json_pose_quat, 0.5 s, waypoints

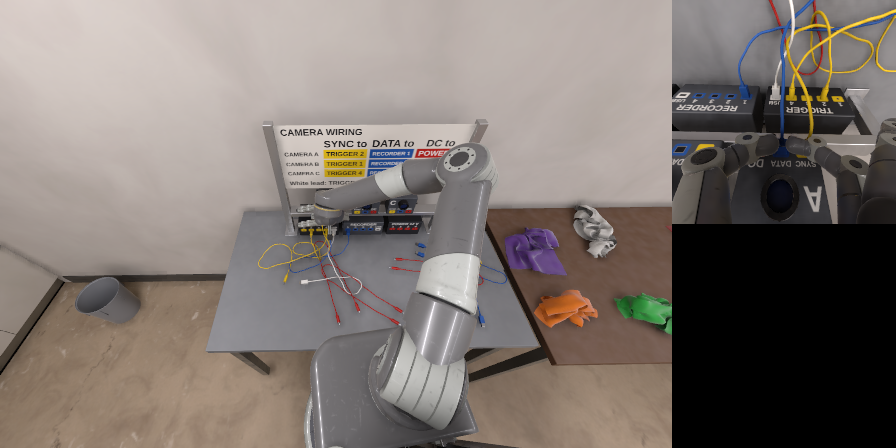R 684 75 169, 49 -6 -87, 15 99 2, 7, tips 0 -18 159, 30 123 159, 0 12 161, -30 126 155. Base. Camera 12 146 989, 61 -9 -79, -14 -99 0
{"arm": {"position": [0.684, 0.075, 0.169], "rotation": [0.257, 0.074, 0.964, -0.010], "gripper": 0.007, "thumb": [0.000, -0.018, 0.159], "index": [0.030, 0.123, 0.159], "middle": [0.000, 0.012, 0.161], "ring": [-0.030, 0.126, 0.155]}, "base": [0.000, 0.000, 0.000]}

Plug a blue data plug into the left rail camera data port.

{"arm": {"position": [0.694, 0.074, 0.168], "rotation": [0.258, 0.073, 0.963, -0.010], "gripper": 0.000, "thumb": [0.000, 0.002, 0.146], "middle": [0.000, -0.017, 0.139]}}
